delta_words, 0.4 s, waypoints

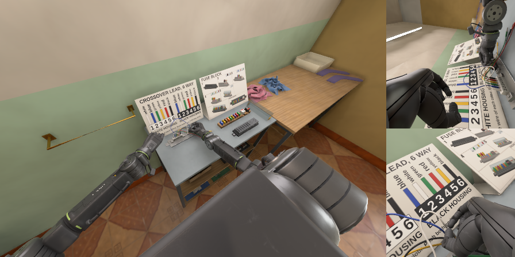R -17 639 549, -91 28 32, 33 0 94, 0, tips 14 31 91, 16 45 93, 6 36 59, -8 34 53, -18 33 48. L -177 527 372, -17 63 76, -66 50 -56, 6, tips 15 -26 90, 15 -53 92, 5 -37 62, -8 -34 56, -18 -33 49. Base. Head -34 50. Camera 699, 0 77 64, 100 0 0

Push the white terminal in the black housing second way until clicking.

R left 2 up 8 tipaway 0t501503498i500497498m500500501r500500500l500500500 L right 0 open 1t500500500i500500500m500500500r500500500l501500499 B500500500 E501500
